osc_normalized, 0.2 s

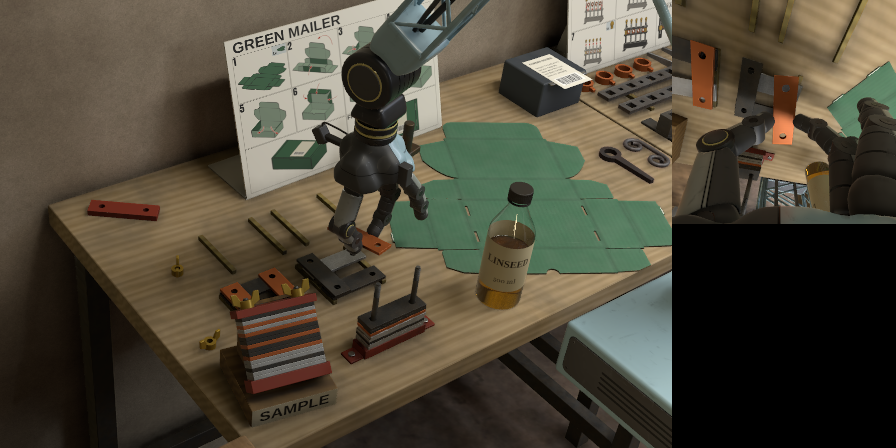R 555 236 76, 1 -3 -100, 26 -96 3, 24, tips 0 -25 175, 30 103 173, 0 22 177, -30 103 172. Base. Camera -396 1070 1030, 62 -51 -60, -58 -81 8

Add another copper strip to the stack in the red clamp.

[-0.089, 0.028, 0.172, 0.003, -0.004, 0.360, 0.88, 0.000, 0.033, -0.023, 0.000, 0.003, -0.006, 0.000, -0.050, -0.034, 0.000, -0.014, 0.003, 0.000, 0.000, 0.000]
